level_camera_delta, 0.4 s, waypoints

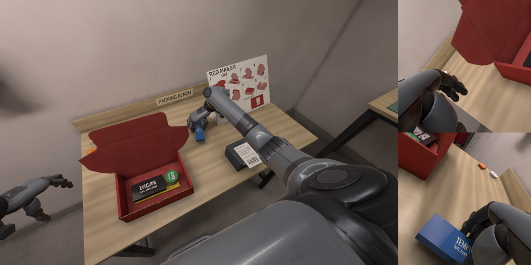R -5 609 537, 0 100 0, -99 0 -16, 39, tips 17 17 123, 26 73 124, 6 73 124, -15 73 121. L -447 500 142, -1 100 0, -3 0 -100, 82, tips 16 2 123, 28 -95 125, 6 -96 125, -17 -96 121. Base. Head -24 50. Camera 652, 0 77 64, 100 0 0

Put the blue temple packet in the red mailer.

R502447496500501500485t502521495i499487497m500494498r500497499 L500500500t501500500i500500500m500500500r500500500 E501500
